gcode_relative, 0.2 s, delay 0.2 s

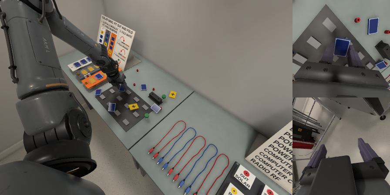R -417 -257 949, -78 -20 -59, 15 86 -49, 94. L 219 664 847, 24 11 -96, 85 -51 16, 39. Base. Head 72 52. Camera 184 71 1463, 20 59 -78, 95 -32 0

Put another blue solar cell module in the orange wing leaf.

T2 G91 G1 X-7.9 Y44.7 Z8.5 A-2.8 B2.3 C10.0 S36.7
